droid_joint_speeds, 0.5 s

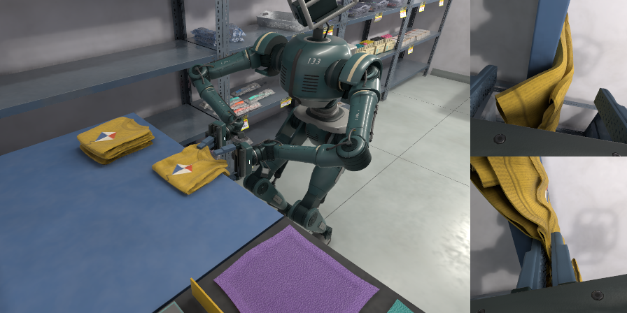R joints 74 35 -111 112 -31 -74 22, 548 -70 820, 98 22 -1, 1 2 100, 8. L joints 66 29 -103 105 -34 -72 18, 561 41 802, 98 -21 0, 0 -1 100, 110. Torso joints 246. Base. Camera 1086 704 1416, -56 -62 -56, -74 67 0

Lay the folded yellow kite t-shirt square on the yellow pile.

[0.00, 0.00, 0.00, 0.00, 0.00, 0.00, 0.00, 0.93, 0.02, 0.03, 0.03, 0.15, 0.05, -0.08, -0.10, 0.00, 0.000, 0.000, 0.000, 0.000]
